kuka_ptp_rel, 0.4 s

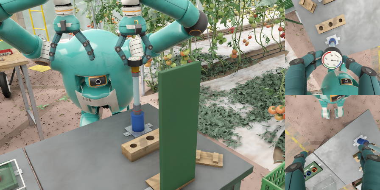R joints 158 51 -74 97 131 -103 -2, 371 -15 291, 0 0 -100, 0 100 0, 126, tips 0 -75 146, 12 74 147, -12 74 147. L joints 147 78 -70 101 -56 115 -12, 426 215 286, -1 0 -100, 23 -97 0, 45, tips 0 31 145, 12 -31 147, -12 -31 146. Torso joints 322. Base. Camera 1272 258 542, -91 -2 -42, -1 100 -4

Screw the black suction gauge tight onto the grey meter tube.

R: PTP_REL {A1 -0.02, A2 0.03, A3 0.00, A4 0.10, A5 0.01, A6 0.05, A7 0.04}
L: PTP_REL {A1 -0.43, A2 0.22, A3 0.57, A4 0.28, A5 -0.17, A6 -0.17, A7 -39.70}
L: GRIP(30.3)
